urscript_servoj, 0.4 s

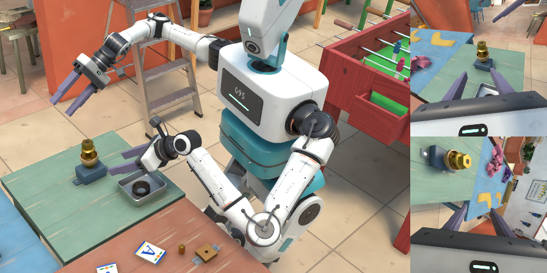R joints 87 77 -76 117 -115 54 123, 585 -324 209, 80 15 -58, 55 17 82, 71. L joints 54 21 -57 115 -138 67 24, 500 -89 121, 50 -65 -57, -79 -61 0, 70. Torso joints 297. Base. Camera 888 910 1051, -45 -65 -61, -85 53 6
servoj([1.5206, 1.3398, -1.3220, 2.0363, -2.0126, 0.9346, 2.1539]) # right
rq_move(115) # right
servoj([0.9379, 0.3672, -0.9920, 2.0083, -2.4120, 1.1765, 0.4149]) # left
rq_move(116) # left
set_torso([0.297])
set_base([0.000, 0.000, 0.0000])

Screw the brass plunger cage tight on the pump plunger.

halt
